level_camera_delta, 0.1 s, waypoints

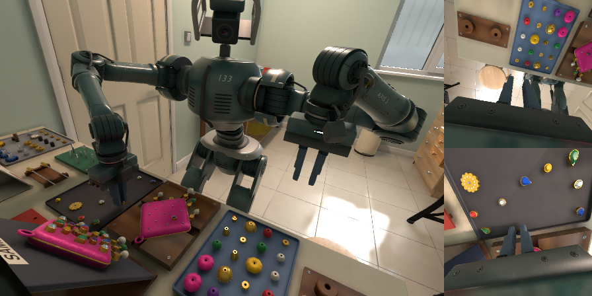R -250 416 458, 0 100 -1, 46 1 89, 11. L 187 240 362, -1 100 1, -89 -1 46, 20. Base. Camera 451, 3 46 89, 100 -7 0

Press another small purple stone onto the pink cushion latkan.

R541469487501446501489 L500500500501501501500 B500500500
